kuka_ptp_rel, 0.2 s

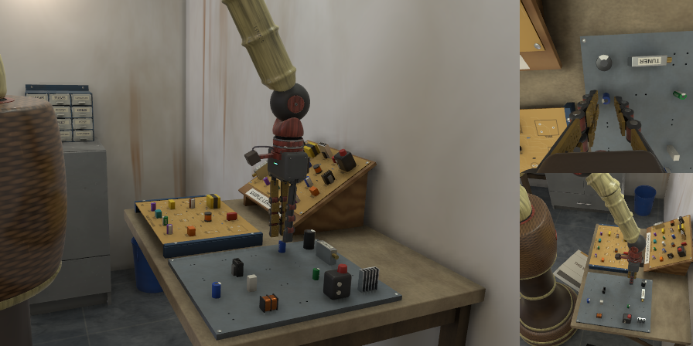R joints 29 42 38 72 0 28 -11, 571 -297 51, 0 0 -100, -31 -95 0, 28. Torso joints 413. Camera -152 -984 412, 67 71 -23, 73 -68 4

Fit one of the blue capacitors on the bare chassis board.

PTP_REL {A1 0.03, A2 1.25, A3 0.16, A4 -0.76, A5 -0.01, A6 -0.65, A7 -0.03}
